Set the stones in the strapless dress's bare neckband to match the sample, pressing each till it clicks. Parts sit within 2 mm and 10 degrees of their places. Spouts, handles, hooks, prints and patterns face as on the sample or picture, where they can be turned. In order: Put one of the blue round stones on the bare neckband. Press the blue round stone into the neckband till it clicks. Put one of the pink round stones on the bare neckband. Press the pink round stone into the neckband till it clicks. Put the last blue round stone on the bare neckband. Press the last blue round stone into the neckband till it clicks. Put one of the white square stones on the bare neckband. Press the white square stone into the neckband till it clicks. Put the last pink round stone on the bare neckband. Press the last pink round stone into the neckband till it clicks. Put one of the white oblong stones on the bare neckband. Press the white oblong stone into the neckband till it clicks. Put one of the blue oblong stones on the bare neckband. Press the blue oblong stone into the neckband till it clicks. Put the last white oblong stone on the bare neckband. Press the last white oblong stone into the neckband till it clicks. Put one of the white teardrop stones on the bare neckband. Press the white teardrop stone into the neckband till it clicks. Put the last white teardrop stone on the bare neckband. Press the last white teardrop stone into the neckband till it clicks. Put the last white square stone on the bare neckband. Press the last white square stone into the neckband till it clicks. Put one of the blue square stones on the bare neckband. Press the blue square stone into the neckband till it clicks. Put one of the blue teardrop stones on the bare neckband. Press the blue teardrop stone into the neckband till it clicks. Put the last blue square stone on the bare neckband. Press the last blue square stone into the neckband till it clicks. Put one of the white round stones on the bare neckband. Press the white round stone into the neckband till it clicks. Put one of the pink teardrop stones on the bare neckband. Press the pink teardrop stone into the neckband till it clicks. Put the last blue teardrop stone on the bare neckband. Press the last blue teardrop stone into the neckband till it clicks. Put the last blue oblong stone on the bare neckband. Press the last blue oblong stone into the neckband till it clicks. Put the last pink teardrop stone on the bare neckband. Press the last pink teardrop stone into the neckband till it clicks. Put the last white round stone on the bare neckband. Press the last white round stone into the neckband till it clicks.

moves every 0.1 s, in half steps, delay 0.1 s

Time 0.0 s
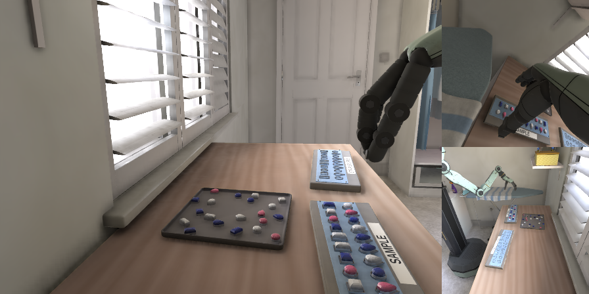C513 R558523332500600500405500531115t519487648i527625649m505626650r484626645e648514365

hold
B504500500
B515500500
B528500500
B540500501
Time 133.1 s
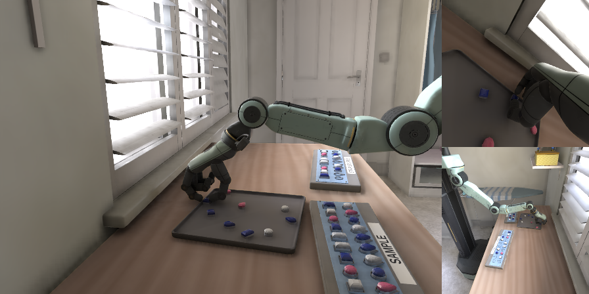C513 R488583449500600500403500523005t522539630i524574632m508552589r487548580e602536428

Rm500499496r500500496
Rt501504499i501497499
Rm500500496r500500497
Rt500503499m500500496r500500497
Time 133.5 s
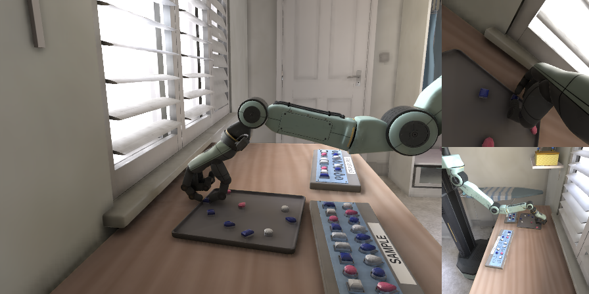C513 R488584449500600500403500523005t522539629i524574631m508552586r487548576e602536428

Rr500501497
Rm500501497r500501497
hold
Rm500501498r500501499
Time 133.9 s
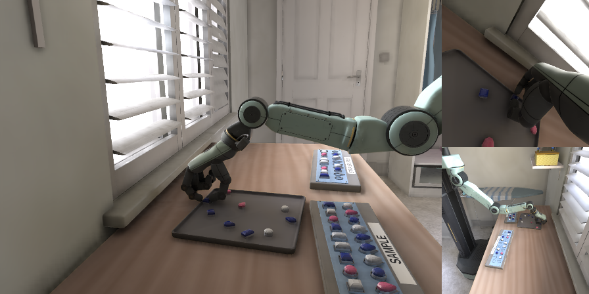C513 R488584449500600500403500523005t523539629i524574631m508552581r487549572e602536428

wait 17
Rt499503498
hold
hold
hold
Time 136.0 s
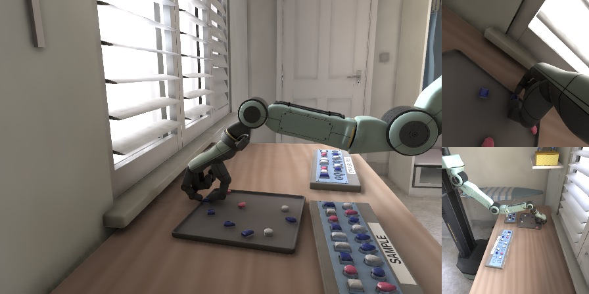C513 R488584449500600500403500523005t522539629i524574631m508553580r487550571e602536428

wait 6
Rt500503499
hold
hold
hold
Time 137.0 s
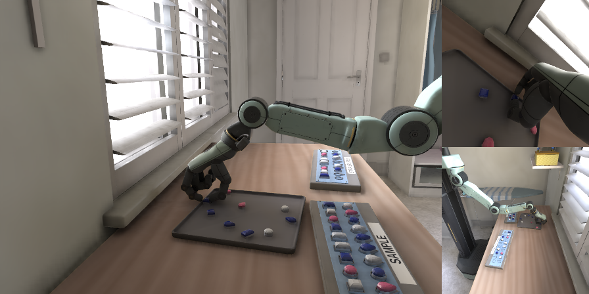C513 R488584449500600500403500523005t522539629i524574631m508553580r487550571e602536428

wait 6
R500498500
R500490500
R500484500
R498480501i500496498
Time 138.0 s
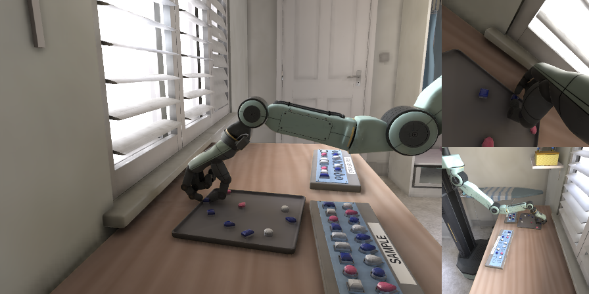C513 R489583449500600500403500523005t522539629i524573631m508553580r487550571e602536428

R504476505
R515470509t501502499
R530468517i500499500
R545472526500502500500t500499501i500500502m500499510r500498508
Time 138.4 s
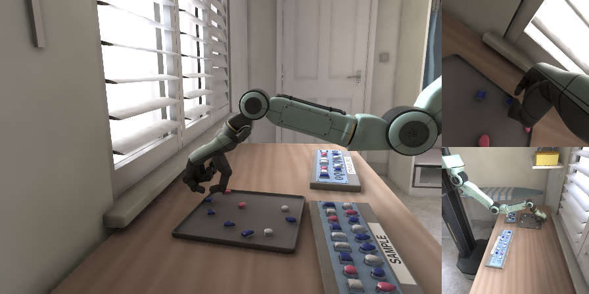C513 R491577450500600500403500523001t522542628i524570629m508553580r487550571e604538429

R560480536t499502501i500497501
R576488547499502498500t499503501i500496501
R585494552499502498500t500505500i501495500
R588500550499504498500t500504500i500495500
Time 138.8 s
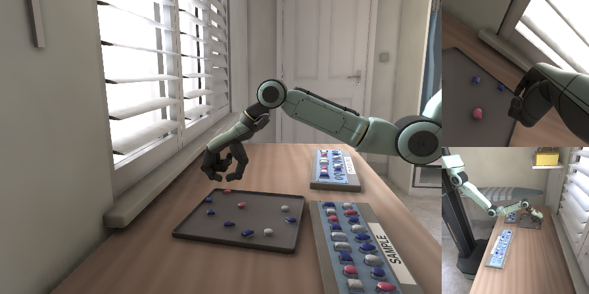C513 R505573459500600500403500525000t522544628i525567631m508552589r487548579e615546432

R588502550t500504500i500496500
R587502553499502498500t500503500i500497500
R587502553499504498500t500499500i500499500
R587502553t501501499i501497498m500500498r500500499
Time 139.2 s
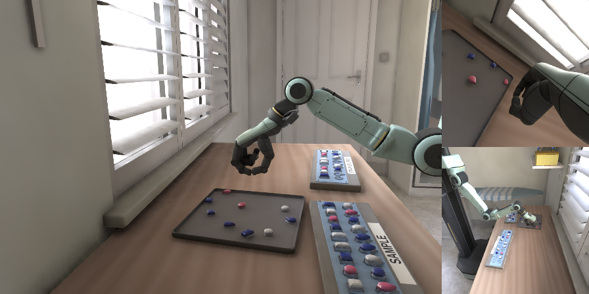C513 R524572470499600500404500527000t522548629i525564631m508552590r487548579e627553435

R587500551499502498500t501502499m500500497r500500497
R587500551499504498500i501496498m500499496r500500496
R587502553t500502499i500498499m500500496
R587502553501502497500m500500497r500501497
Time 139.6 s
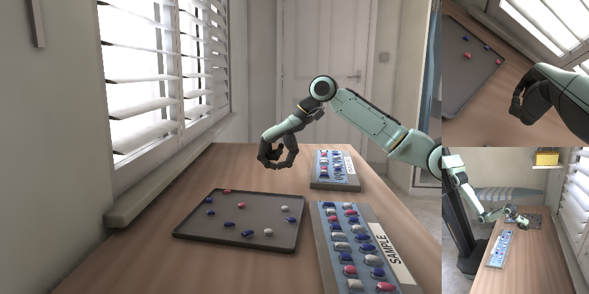C513 R543572481499600500404500529000t523547629i526562630m508552586r487548576e639557436

R587500553502504499500i500498499m500501497
R587500553r500501498
R586502549499502498500
R581500549499502498500
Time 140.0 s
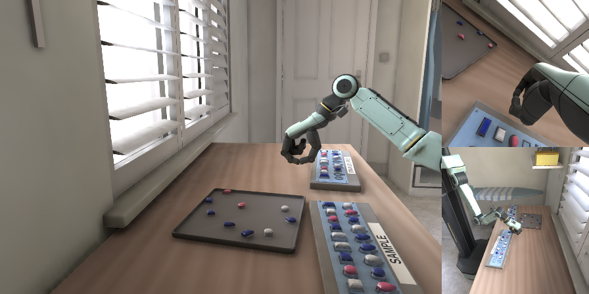C513 R560572491499600500405499531000t522547628i525563630m508552583r487549574e646559437

R573504544499504498500
R560506536
R545510526i500499499
R530516517t500501499
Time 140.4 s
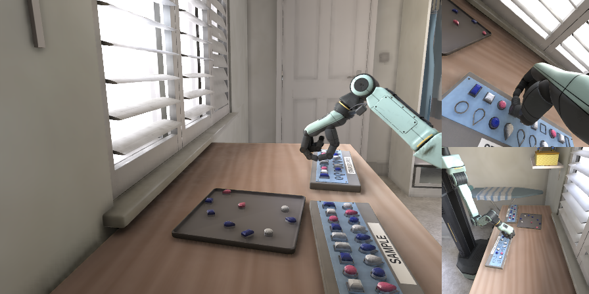C513 R578573502499600500406499533000t522547628i525563631m508552583r487549573e654561438

R516516510
R506510504
hold
hold
